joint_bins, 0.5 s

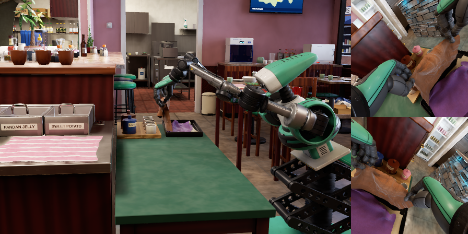R joints 130 39 -66 76 69 -90 41, 722 -210 161, 6 11 -99, 99 -11 5, 0, tips 11 54 121, 20 43 123, 3 64 125, -12 49 121, -27 50 109. L joints 137 -2 -75 30 86 -73 6, 768 -39 149, 3 -8 -100, -88 48 -6, 0, tips 22 -46 118, 21 -62 123, 6 -42 123, -13 -47 121, -28 -49 109. Torso joints 28. Base. Camera 963 1824 432, -13 -97 -18, -99 13 2

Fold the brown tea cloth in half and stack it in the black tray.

131 119 127 112 126 130 123 0 128 128 128 128 128 128 128 128 128 128 128 128 128 128 128 137 96 134 63 133 128 94 0 128 128 128 128 128 128 128 128 128 128 128 128 128 128 128 127 128 128 128
